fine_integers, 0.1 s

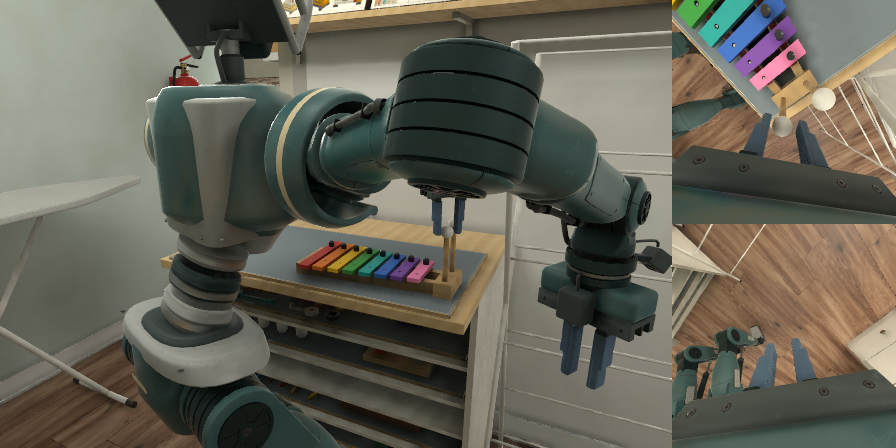R 189 -499 125, 0 0 -100, -21 -98 0, 23. L 445 -121 166, 0 0 -100, 87 -50 0, 36. Base. Camera -348 -666 460, 63 72 -29, 75 -66 -2
18901,-49941,12534,-31222,3284,12,2274,44495,-12080,16556,27141,15772,-25,3565,0,0,0

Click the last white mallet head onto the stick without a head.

18898,-49912,12513,-31221,3284,14,2274,44466,-12036,16603,27134,15770,-17,4065,-5,2,-1
